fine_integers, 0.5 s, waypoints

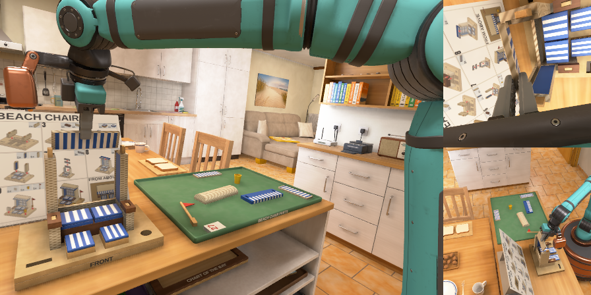R 451 599 1047, 34 16 -93, -85 -38 -37, 7. Base. Camera -127 427 1136, 95 -24 -18, -22 -97 9
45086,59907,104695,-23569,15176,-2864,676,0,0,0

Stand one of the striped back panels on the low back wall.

45078,59899,103673,-23533,15224,-2876,0,-1,-1,0
